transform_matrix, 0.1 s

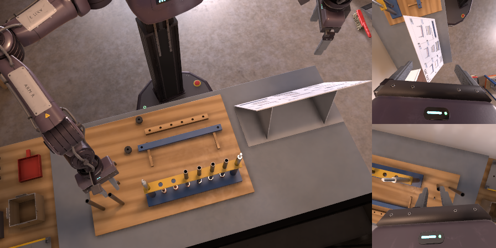R 541 -443 243, 34 4 -94, 11 -99 0, 30. L 464 297 475, 0 0 -100, -86 50 0, 110. Base. Camera 831 -284 1216, -36 15 -92, 45 89 -3
right matrix: 0.935 0.110 0.336 0.541 0.102 -0.994 0.042 -0.443 0.339 -0.005 -0.941 0.243; gripper: 0.030
left matrix: -0.504 -0.864 -0.003 0.464 -0.864 0.504 -0.001 0.297 0.003 0.002 -1.000 0.475; gripper: 0.110
base: 0.000 0.000 0.000

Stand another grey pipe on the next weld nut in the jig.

right matrix: 0.935 0.109 0.338 0.543 0.102 -0.994 0.037 -0.458 0.340 0.000 -0.940 0.227
left matrix: -0.504 -0.864 -0.004 0.464 -0.864 0.504 -0.002 0.297 0.004 0.002 -1.000 0.475
